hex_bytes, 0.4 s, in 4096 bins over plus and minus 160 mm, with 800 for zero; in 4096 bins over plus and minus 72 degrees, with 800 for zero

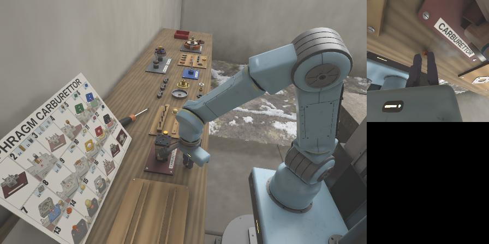R 58 554 504, 0 100 0, -68 0 74, 13. Camera 579, 5 60 80, 100 -8 0

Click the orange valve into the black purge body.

7FB7F2818800800800FFC
